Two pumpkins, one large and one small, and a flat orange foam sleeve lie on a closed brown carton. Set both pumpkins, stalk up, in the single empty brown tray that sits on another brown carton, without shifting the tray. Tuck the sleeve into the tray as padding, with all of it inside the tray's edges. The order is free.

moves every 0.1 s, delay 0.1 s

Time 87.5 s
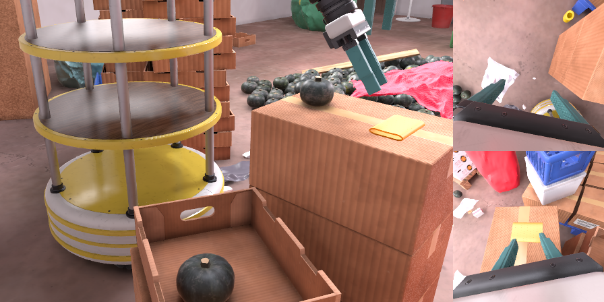C524 R576565462549583473452499412052e497435501 L605556569500600500432500427110e554417586

hold
hold
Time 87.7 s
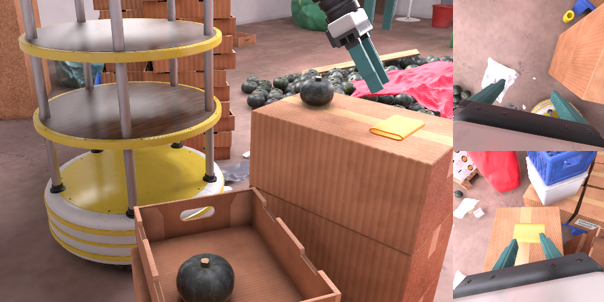C524 R576565463549583473452500412052e497435501 L605556569500600500432500427110e554417586

R499499500
hold
R499499499
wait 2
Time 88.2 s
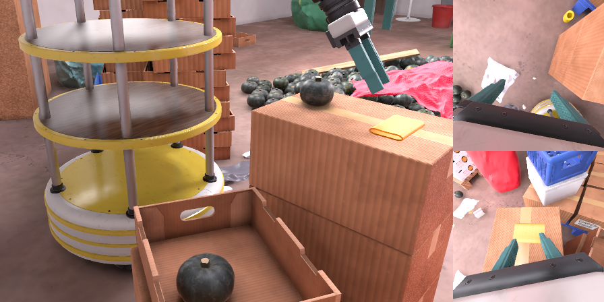C524 R577565462549583473452500412052e497435501 L605556569500600500432500427110e554417586

hold
R504507497
R509516495
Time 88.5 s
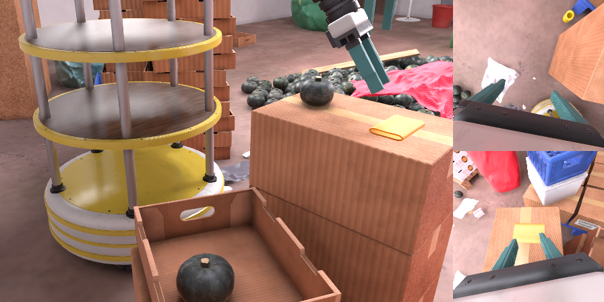C524 R576565462549583473452500412052e497435501 L605556569500600500432500427110e554417586

R512523493
R514524492
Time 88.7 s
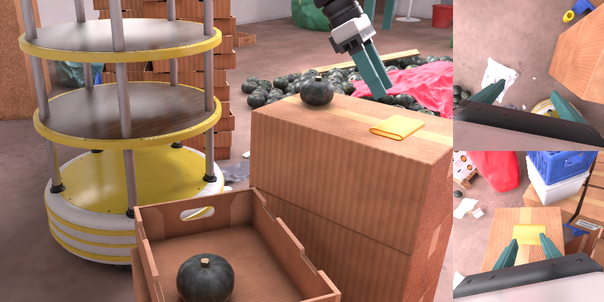C524 R579568461549583473452500412052e498440502 L605556569500600500432500427110e554417586

R512521493
R509516495
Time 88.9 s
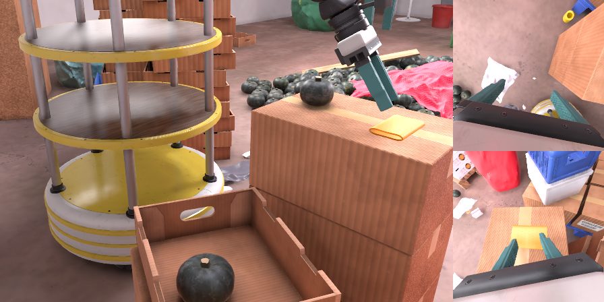C524 R582574459549583473452500412052e500448502 L605556569500600500432500427110e554417586

R507512496
R506511496
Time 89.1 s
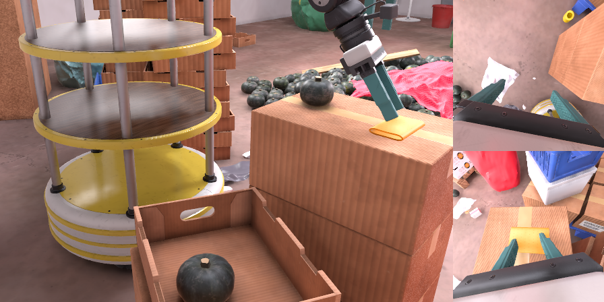C524 R584578458549583473452500412052e500454503 L605556569500600500432500427110e554417586

R506510495
R505508497500500499490
